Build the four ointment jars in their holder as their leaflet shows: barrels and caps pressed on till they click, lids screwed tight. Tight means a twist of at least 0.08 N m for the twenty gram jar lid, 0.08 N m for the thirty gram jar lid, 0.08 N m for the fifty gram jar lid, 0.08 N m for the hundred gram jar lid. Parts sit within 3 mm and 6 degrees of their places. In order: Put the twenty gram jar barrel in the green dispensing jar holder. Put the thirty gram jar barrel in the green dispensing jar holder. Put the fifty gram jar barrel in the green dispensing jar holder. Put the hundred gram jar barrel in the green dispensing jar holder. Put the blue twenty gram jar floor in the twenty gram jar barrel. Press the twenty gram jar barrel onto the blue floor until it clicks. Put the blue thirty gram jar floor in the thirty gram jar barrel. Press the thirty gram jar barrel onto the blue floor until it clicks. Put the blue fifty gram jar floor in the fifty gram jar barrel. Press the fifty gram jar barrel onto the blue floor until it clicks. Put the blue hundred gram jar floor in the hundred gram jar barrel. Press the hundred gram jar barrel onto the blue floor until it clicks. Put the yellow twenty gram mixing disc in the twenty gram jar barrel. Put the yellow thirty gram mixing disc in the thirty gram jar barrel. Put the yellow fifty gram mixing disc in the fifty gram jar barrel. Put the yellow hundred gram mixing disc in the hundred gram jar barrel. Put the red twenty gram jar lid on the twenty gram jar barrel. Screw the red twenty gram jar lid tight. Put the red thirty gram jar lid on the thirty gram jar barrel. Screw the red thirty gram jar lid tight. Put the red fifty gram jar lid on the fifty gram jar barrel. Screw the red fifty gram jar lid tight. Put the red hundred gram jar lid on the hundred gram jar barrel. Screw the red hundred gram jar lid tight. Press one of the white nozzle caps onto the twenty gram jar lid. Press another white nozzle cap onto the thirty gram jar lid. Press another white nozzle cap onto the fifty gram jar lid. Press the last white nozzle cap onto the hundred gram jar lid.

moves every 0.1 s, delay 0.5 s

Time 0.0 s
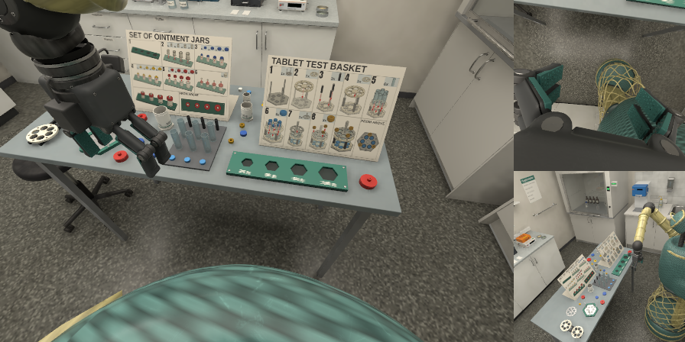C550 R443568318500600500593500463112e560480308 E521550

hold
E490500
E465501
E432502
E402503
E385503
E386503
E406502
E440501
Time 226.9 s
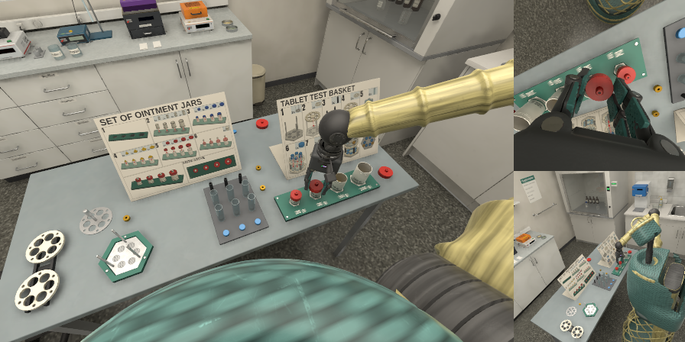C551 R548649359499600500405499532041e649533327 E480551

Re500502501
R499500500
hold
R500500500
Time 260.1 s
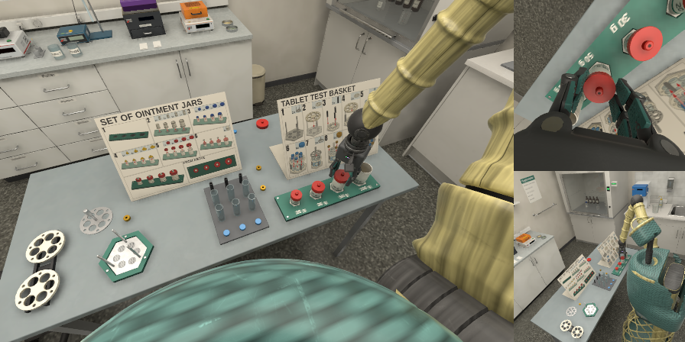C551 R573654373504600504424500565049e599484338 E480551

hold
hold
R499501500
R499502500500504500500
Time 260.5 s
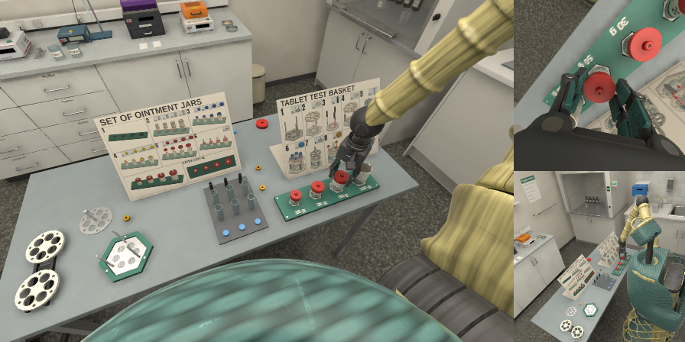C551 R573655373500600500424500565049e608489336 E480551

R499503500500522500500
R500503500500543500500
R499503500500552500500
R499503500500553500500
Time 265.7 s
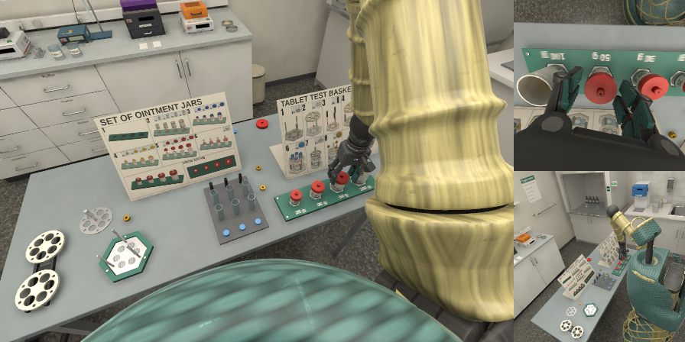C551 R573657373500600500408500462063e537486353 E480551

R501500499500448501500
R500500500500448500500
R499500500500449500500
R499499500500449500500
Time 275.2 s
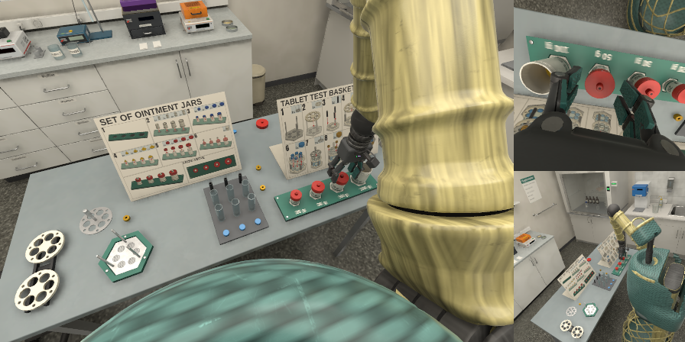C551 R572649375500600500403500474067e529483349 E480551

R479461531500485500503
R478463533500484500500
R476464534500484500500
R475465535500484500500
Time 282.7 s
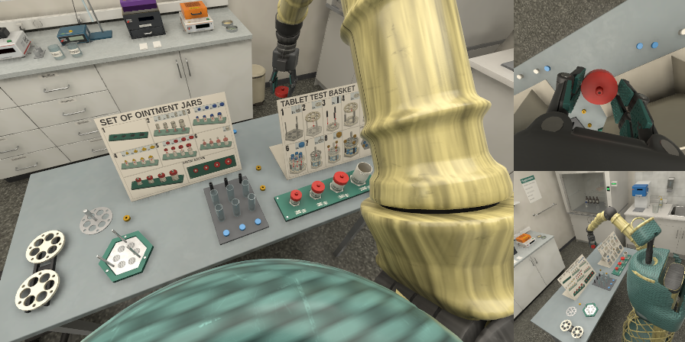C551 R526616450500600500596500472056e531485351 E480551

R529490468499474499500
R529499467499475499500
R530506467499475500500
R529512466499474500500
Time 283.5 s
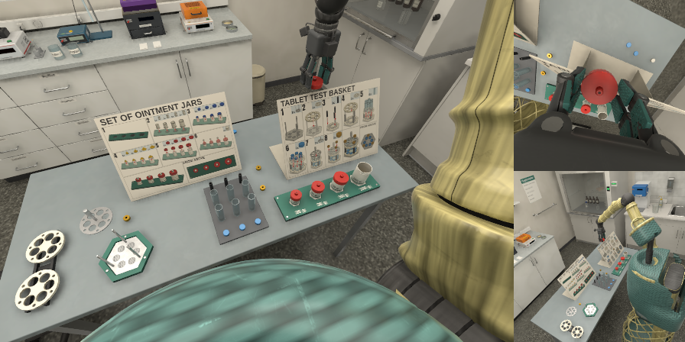C551 R550599426500600500587500549056e565467331 E480551

R527527468500475499500
R526529467500475500500
R526531467500474500500
R527534468500474500500
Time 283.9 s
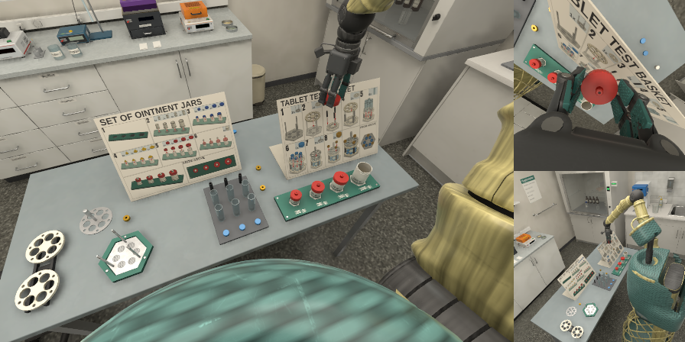C551 R562606411500600501561500580056e583467325 E480551

R525536470500475500500
R522537473500478499500
R519537476500481499500e519518508
R513531482500485500500e515517509
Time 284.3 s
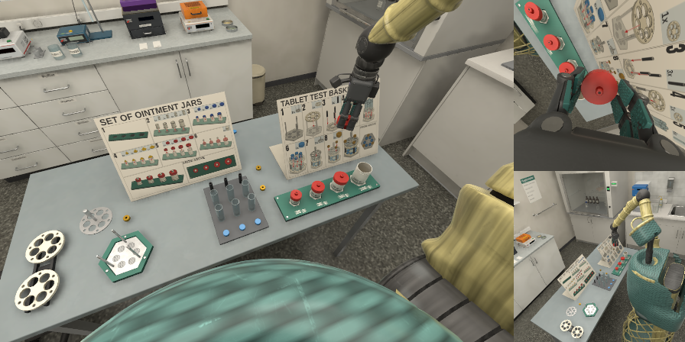C551 R576621395500600500520500598056e599471321 E480551

R508524489500489500500e507513510
R504515494499494499500
R501508497500497500500
R500503498
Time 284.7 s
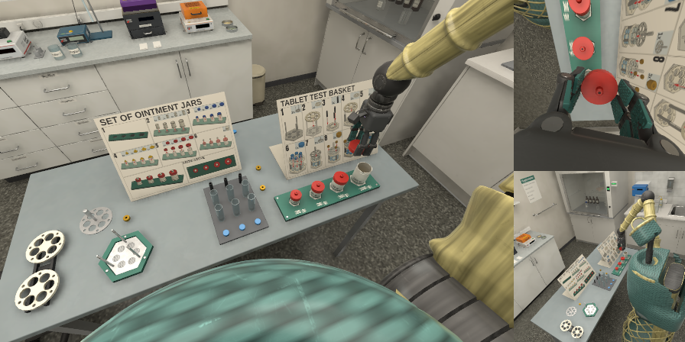C551 R585636384500600500489500599056e610479322 E480551

R500502499
hold
R499501500
hold
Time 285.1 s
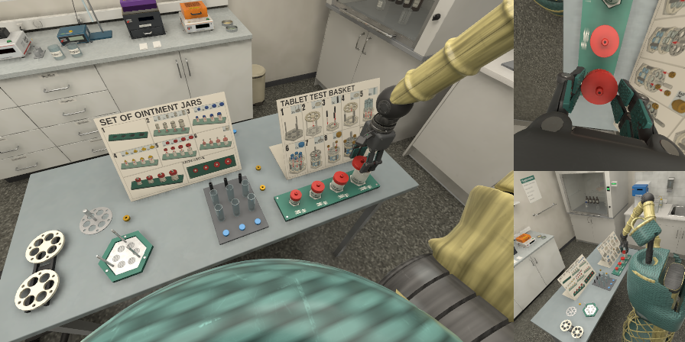C551 R589645380500600500475500597056e613483325 E480551

hold
hold
hold
hold
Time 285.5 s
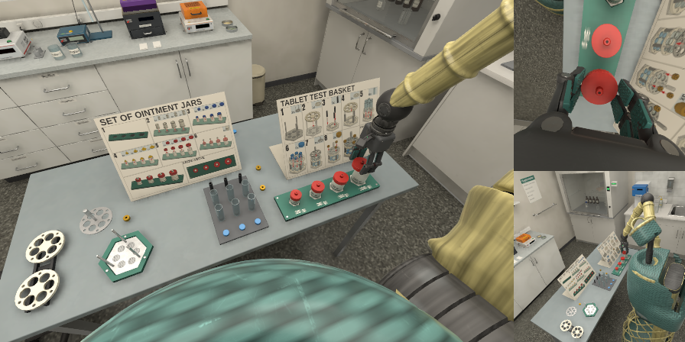C551 R589646380500600500474500597056e613483326 E480551

R498499500
hold
hold
hold
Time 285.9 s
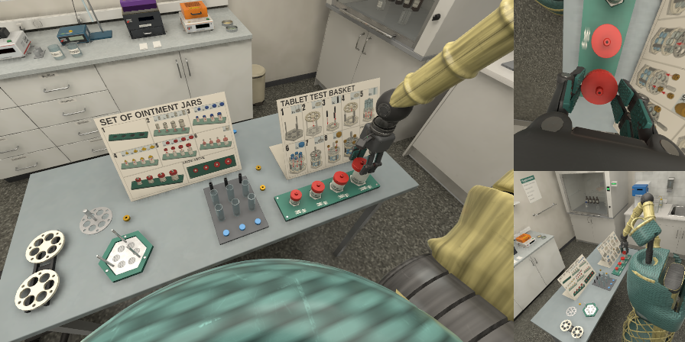C551 R589646380500600500474500597056e613483326 E480551

R501501500500500499500
R503502500500500498500
R505503502501500497500
R506502502501500497500
R506502502501500496500
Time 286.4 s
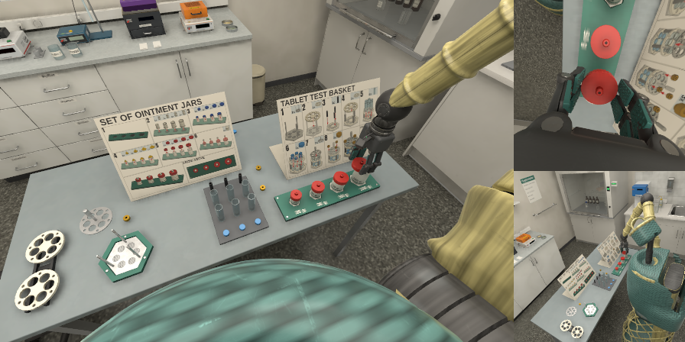C551 R589646380500600500474500597056e612483326 E480551

R507502502501500496500
R505502502501500497500
R503503501501500498500
R502504500
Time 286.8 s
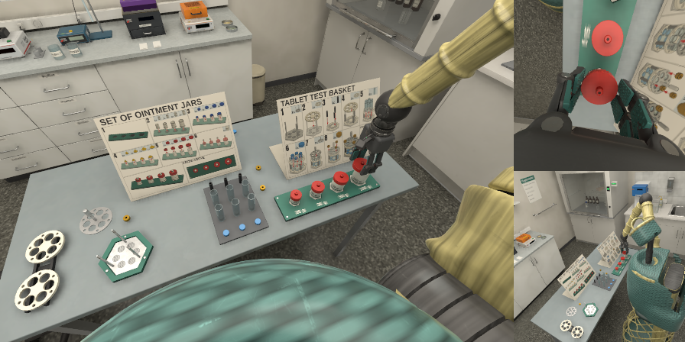C551 R590647380503600501474500597056e608482329 E480551

R501503500
R502502500
R503501500
R503501500499500502500
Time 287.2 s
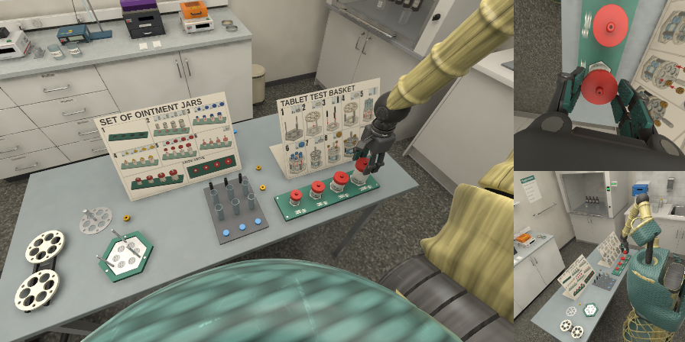C551 R593649381507600502474500597056e602481333 E480551

R501501500498500504500
R500502500499500505500
R500502500499500505500
hold
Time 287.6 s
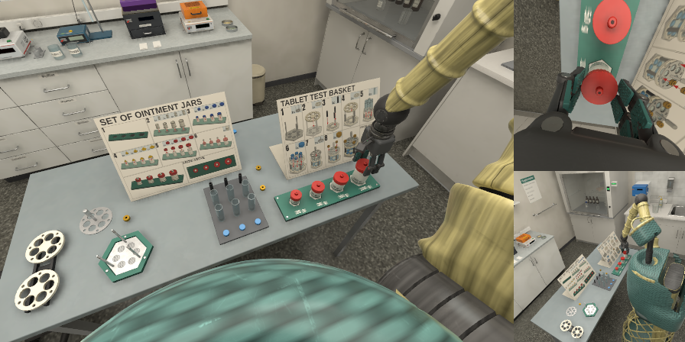C551 R594650382508600502474500597056e602482334 E480551

hold
hold
R499501499
R500503499500504500500
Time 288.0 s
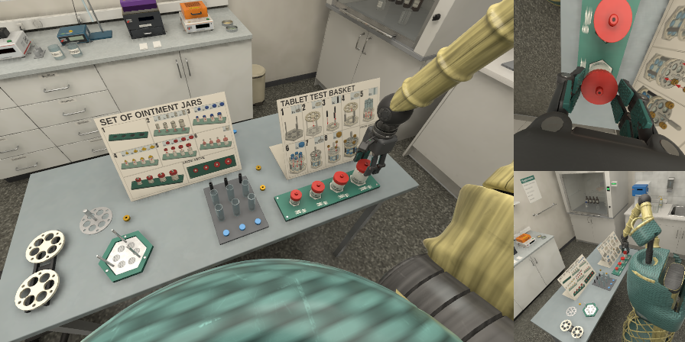C551 R594651382502600501474500597056e614487329 E480551

R500503500500522500500
R499502500500542500500
R498502500500550500500
R499502500500552500500
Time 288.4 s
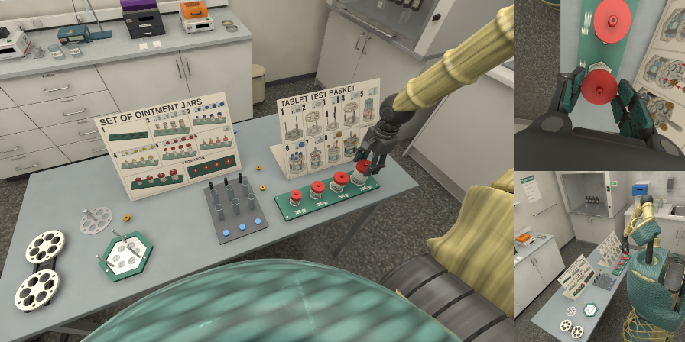C551 R595651382501600500474500597056e615487329 E480551

R499502500499552500500
R499502500499552500500
R499502500499552500500
R499502500499552500500
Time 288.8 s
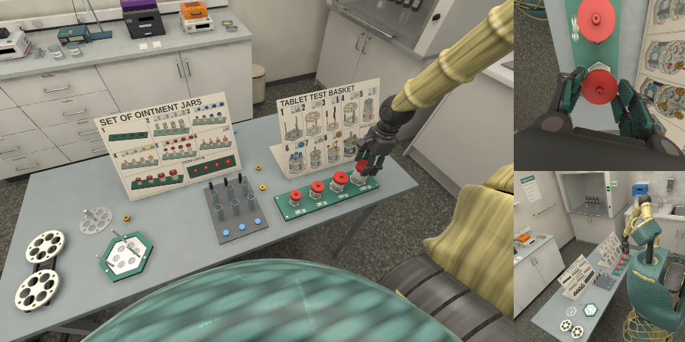C551 R595652382500600500526500597056e605484334 E480551

R499502500499552500500
R499502500499552500500
R499502501499552500500
R499502501500552500500
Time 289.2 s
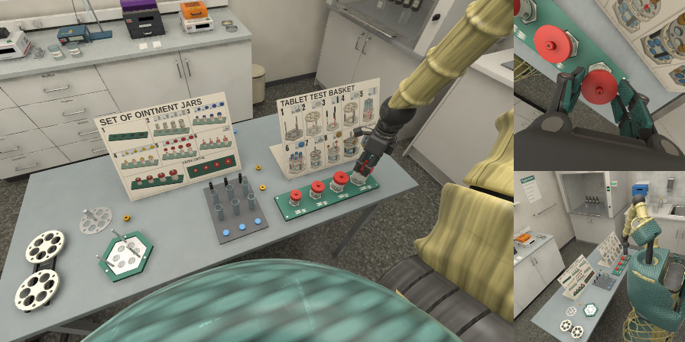C551 R595652382500600500587500549056e592482339 E480551

R500502501500552500500
R500502500500552500500
R500502500500552500500
R500502500500552500500
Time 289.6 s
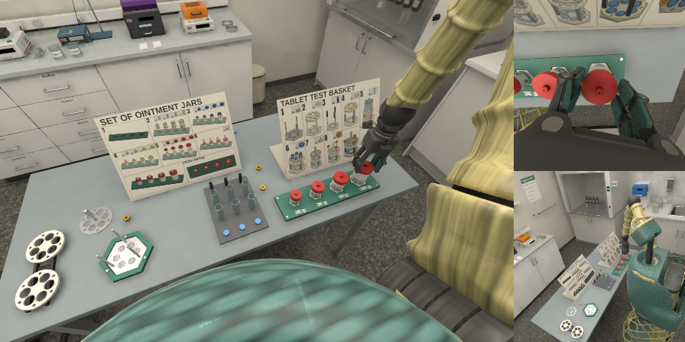C551 R595652382500600500596500473056e581481343 E480551

R500502500500552500500
R500502500500552500500
R501502500500552500500
R501502500500552500500e473508510
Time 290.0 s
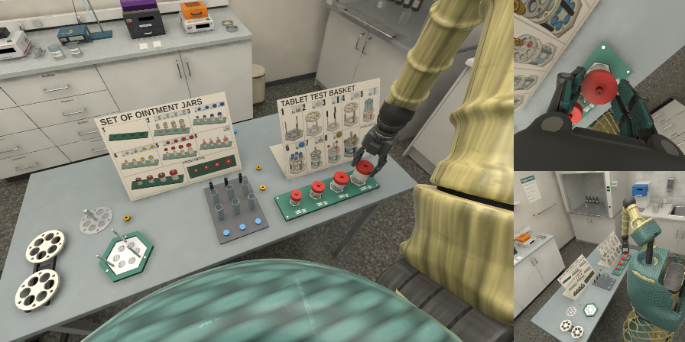C551 R595652382500600500557500418056e571482347 E480551

R500502500500552499500
R500502500500552499500
R500502500500552499500
R500501499500552499500
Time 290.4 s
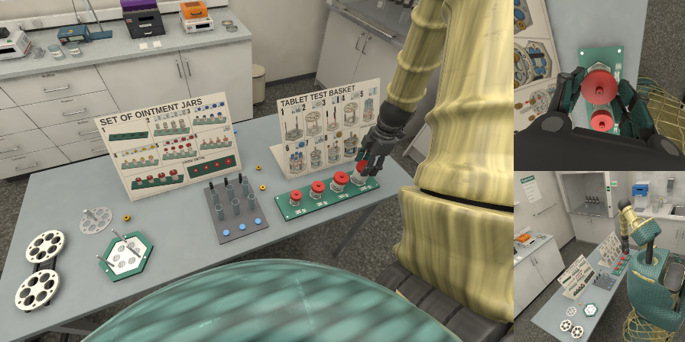C551 R595652382499600500481500402056e559484351 E480551

R500501500500552499500
R500501500500552499500
R500501500500552499500
R500501500500552499500
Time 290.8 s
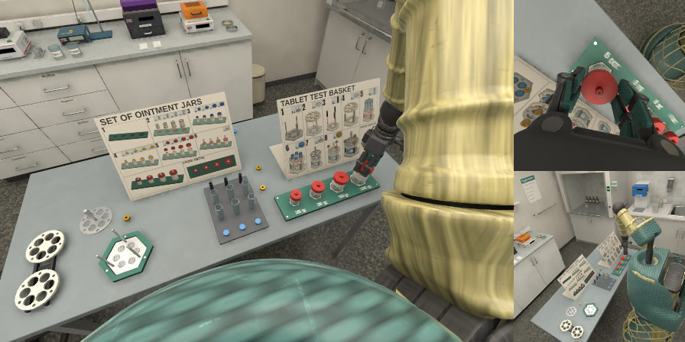C551 R595652382499600500417499444056e544489356 E480551

R500501500500552499500
R500501500500548499500
R499501500500530499500
R500501500500511499500
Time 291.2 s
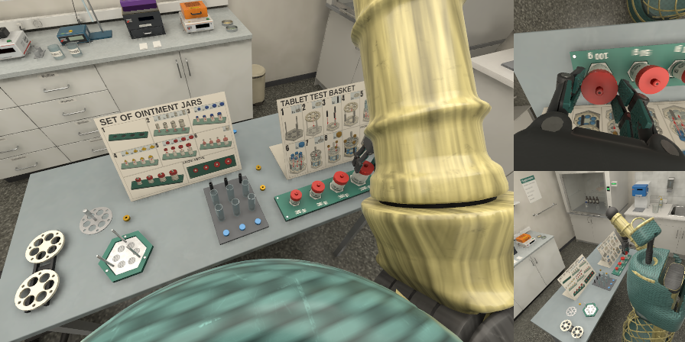C551 R595653382499600500404499530056e528497360 E480551

hold
hold
R500501500500500499513
hold
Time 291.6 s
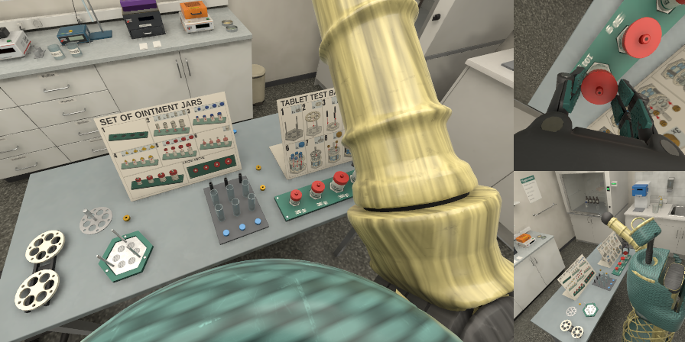C551 R595653382499600500442499581056e519503362 E480551

hold
hold
R499499500500496500500e498501500
R499499500500478500500e507495499
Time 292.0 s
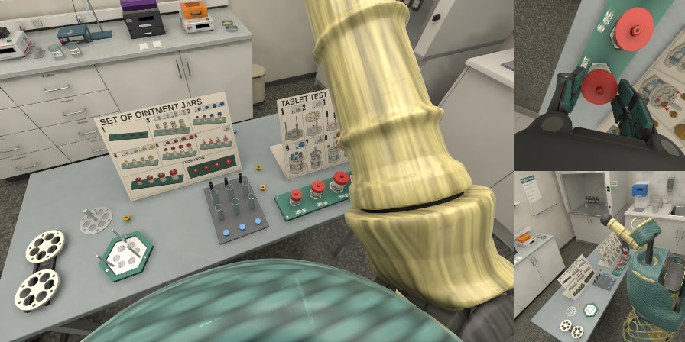C551 R595653382500600500443500582059e519504362 E480551

R500499500500459500500
R501499499500450500500
R500500499500449500500
R500500500500449500500
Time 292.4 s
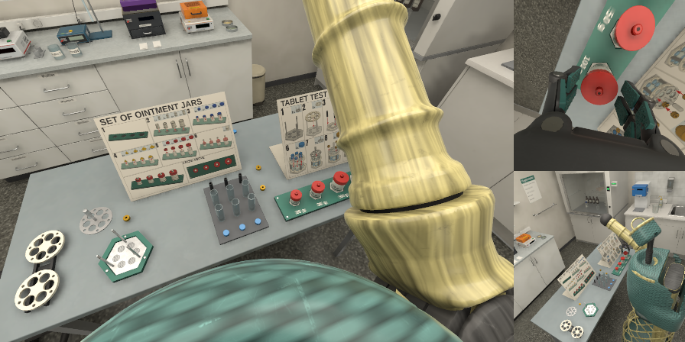C551 R595653382500600500443500582069e518504362 E480551

R499500500499449500500e531484492
R499499500499449500500
R500499500500449500500
R500499500500449501500
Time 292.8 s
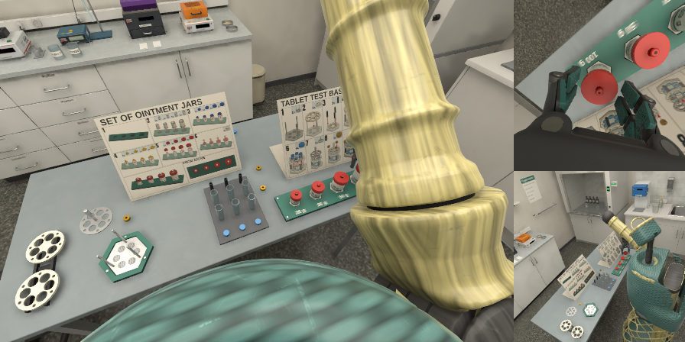C551 R595653382500600500406500534069e529497360 E480551

R500500499500449501500
R500500500500449500500
R499499500500450500500
R499499500500450500500
